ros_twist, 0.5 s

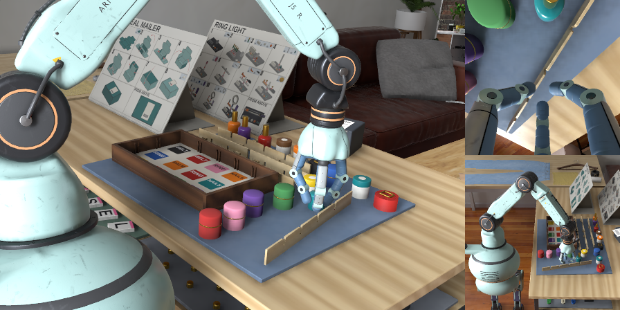R -188 -477 78, -1 0 -100, -97 -23 1, 23, tips 0 -19 147, 16 9 146, -17 10 146. Base. Camera -789 271 518, 70 -62 -36, -64 -76 6

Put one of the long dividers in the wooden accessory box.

twist: {linear: {x: -0.003, y: -0.002, z: -0.031}, angular: {x: 0.00, y: 0.00, z: 0.00}}
gripper: {position: 0.023}
thumb: {thumb_x: 0.000, thumb_y: 0.000, thumb_z: 0.000}
index: {index_x: 0.000, index_y: 0.000, index_z: 0.000}
middle: {middle_x: 0.000, middle_y: 0.000, middle_z: 0.000}
cmd_vel: {linear: {x: 0.000, y: 0.000}, angular: {z: 0.000}}
